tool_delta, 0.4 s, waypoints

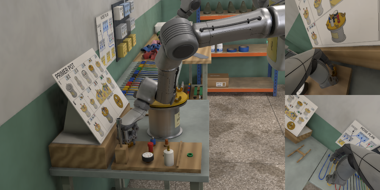R 122 385 1842, 0 100 0, -99 0 16, 44, tips 14 20 134, 26 81 135, 7 81 136, -11 44 71. L -96 654 1280, 0 100 0, 79 0 61, 14, tips 15 -29 134, 16 -71 135, 7 -47 80, -11 -44 71. Base. Camera 687, -2 34 94, 100 6 0

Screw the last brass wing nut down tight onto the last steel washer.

R500500500500500500501t500500500i500500500m500500500r500500500 L500500501500500500493t501495500i500504500m500500500r500500499 B500500500
